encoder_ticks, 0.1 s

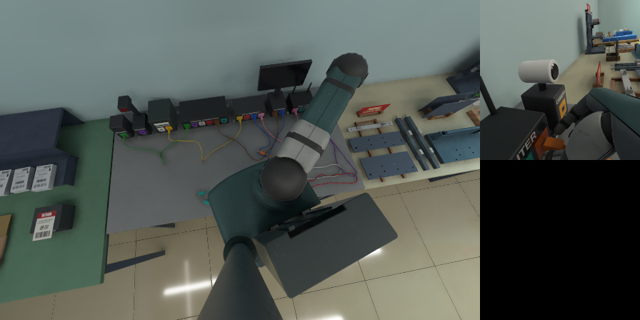R joints 58 73 105 -58 62, 402 -476 47, 74 -18 -65, -22 -98 2, 15, tips 14 25 124, 15 69 125, 6 43 74. Torso joints 777. Base. Head -24 69. Camera -9 149 903, 33 -15 -93, -41 -91 0
2707,2884,3239,1387,2751,15,14,25,124,15,69,125,6,43,74,777,0,0,2048,1770,2830

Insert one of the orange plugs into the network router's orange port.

2716,2864,3272,1377,2750,12,15,27,124,15,66,125,6,44,74,778,0,0,2048,1770,2830
